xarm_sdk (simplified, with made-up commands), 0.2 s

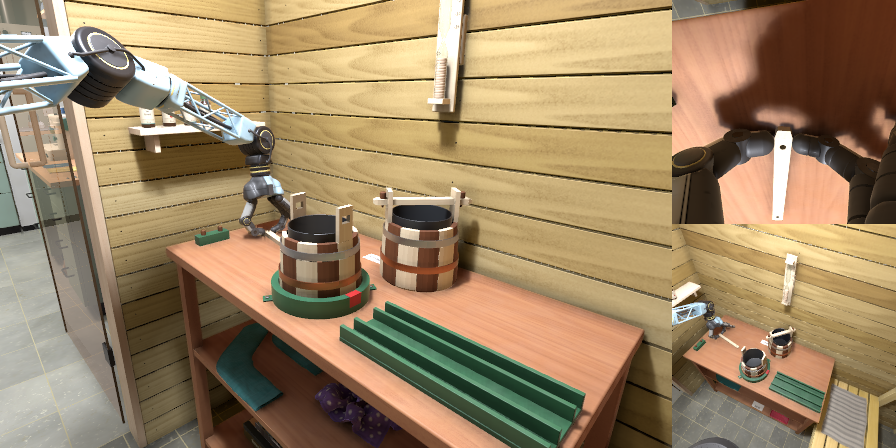R 905 -254 786, -12 -12 -99, 66 -75 1, 18, tips 0 -23 158, 30 123 158, 0 19 160, -30 123 158. Camera -203 -622 1191, 94 14 -31, 14 -99 0
arm.set_servo_cartesian([904.7, -254.1, 785.7, 179.7, 9.9, 41.3])
arm.set_gripper_position(101)
arm.move_thumb(0.0, -22.6, 158.3)
arm.move_index(30.3, 123.4, 158.2)
arm.move_middle(0.0, 18.7, 160.0)
arm.move_ring(-30.3, 123.3, 158.4)

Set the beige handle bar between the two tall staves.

arm.set_servo_cartesian([904.3, -254.2, 785.5, 179.8, 9.9, 41.4])
arm.set_gripper_position(0)
arm.move_thumb(0.0, -18.4, 155.5)
arm.move_index(30.3, 122.9, 158.7)
arm.move_middle(0.0, 10.4, 156.3)
arm.move_ring(-30.3, 122.8, 158.9)
